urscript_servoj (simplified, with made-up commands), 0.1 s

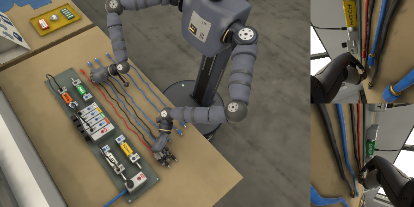R joints 84 30 -123 91 24 -87 64, 601 -295 16, 7 -80 -60, 100 8 2, 0, tips 15 36 123, 16 59 125, 7 44 64, -10 41 57, -22 41 51. L joints 74 40 -108 92 14 -84 53, 607 343 16, 8 79 -60, -100 9 -2, 0, tips 14 -36 124, 16 -58 126, 7 -44 68, -10 -40 60, -21 -40 54. Torso joints 669. Base. Camera 906 605 1155, -35 -40 -85, -78 63 2
right: servoj([1.4609, 0.5246, -2.1469, 1.5942, 0.4275, -1.5109, 1.1236])
right: rq_move(254)
right: set_thumb([0.015, 0.036, 0.123])
right: set_index([0.016, 0.059, 0.125])
right: set_middle([0.007, 0.044, 0.064])
right: set_ring([-0.010, 0.041, 0.057])
right: set_little([-0.022, 0.041, 0.051])
left: servoj([1.2944, 0.7045, -1.8913, 1.6014, 0.2397, -1.4628, 0.9330])
left: rq_move(255)
left: set_thumb([0.014, -0.036, 0.124])
left: set_index([0.016, -0.058, 0.126])
left: set_middle([0.007, -0.044, 0.068])
left: set_ring([-0.010, -0.040, 0.060])
left: set_little([-0.021, -0.040, 0.054])
set_torso([0.669])
set_base([0.000, 0.000, 0.0000])

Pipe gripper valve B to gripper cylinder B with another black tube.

right: rq_move(255)
right: set_thumb([0.016, 0.040, 0.122])
right: set_index([0.017, 0.056, 0.124])
right: set_middle([0.007, 0.045, 0.063])
right: set_ring([-0.011, 0.043, 0.057])
right: set_little([-0.021, 0.042, 0.051])
left: servoj([1.2954, 0.7045, -1.8902, 1.6014, 0.2415, -1.4635, 0.9312])
left: set_thumb([0.015, -0.044, 0.122])
left: set_index([0.017, -0.049, 0.124])
left: set_middle([0.007, -0.044, 0.066])
left: set_ring([-0.010, -0.041, 0.057])
left: set_little([-0.021, -0.041, 0.052])
set_base([0.000, 0.000, -0.0004])
